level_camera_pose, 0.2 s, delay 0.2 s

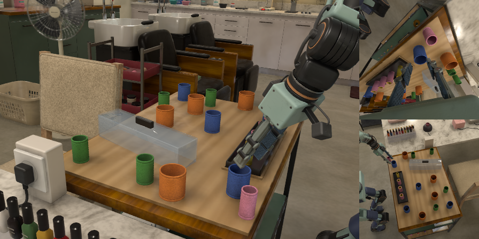R 166 327 634, -29 89 36, -77 1 -64, 48. Base. Camera 443, 2 37 93, 100 -4 0
R542582408471589536423501436048 B500500500

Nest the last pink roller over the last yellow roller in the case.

R537582394466589531433500426048
